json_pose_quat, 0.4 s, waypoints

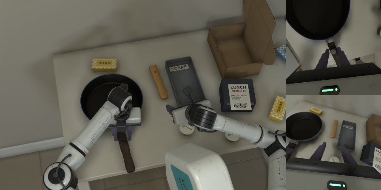R 575 -139 115, 66 4 -75, 6 -100 0, 62. L 538 82 62, 0 0 -100, -25 -97 0, 37. Camera -166 231 1481, 51 -16 -85, -29 -96 1
{"right": {"position": [0.575, -0.139, 0.115], "rotation": [0.011, -0.934, -0.028, -0.355], "gripper": 0.062}, "left": {"position": [0.538, 0.082, 0.062], "rotation": [0.000, -0.992, 0.124, 0.001], "gripper": 0.037}}

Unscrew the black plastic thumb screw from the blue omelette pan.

{"left": {"rotation": [0.000, -0.977, 0.214, 0.001]}}
